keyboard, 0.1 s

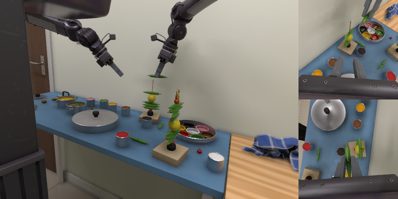R 47 110 844, -33 94 8, 24 0 97, 13. L -132 119 859, 67 72 17, 24 0 -97, 25. Base. Camera 1188, 2 27 96, 100 -7 0

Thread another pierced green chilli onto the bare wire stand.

R> a5 f1 w11 x2
